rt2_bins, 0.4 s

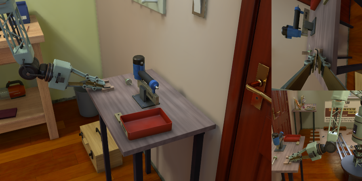R 825 541 28, 91 -10 -41, -41 5 -91, 9. Base. Camera 538 -681 672, 32 82 -48, 92 -38 -3

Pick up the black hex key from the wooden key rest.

0 128 128 128 128 127 128 255 128 128 128
